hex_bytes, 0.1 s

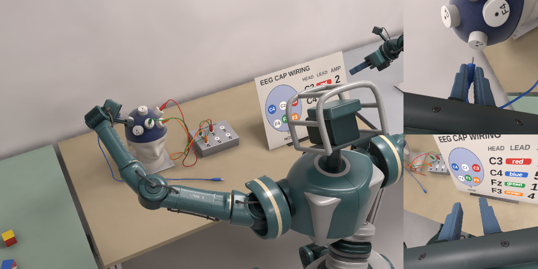R 519 991 1472, -64 71 27, 59 24 77, 27. L -340 1061 1330, 8 61 79, -46 73 -51, 11. Base. Camera 2116, -2 66 75, 100 3 0

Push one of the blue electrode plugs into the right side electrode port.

800800800800800800C0F80980E83D800800800FFD800800800
